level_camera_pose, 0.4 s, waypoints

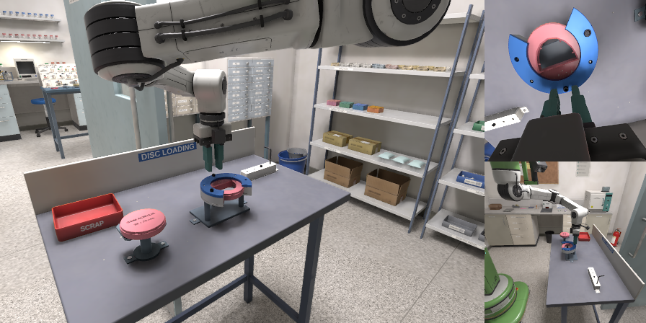R -77 303 747, 0 100 0, -85 0 -52, 22. Base. Camera 441, 1 36 93, 100 -2 0
R481576437500600500415500448022 B500500500

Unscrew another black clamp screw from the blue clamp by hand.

R481580437500600500415500448022
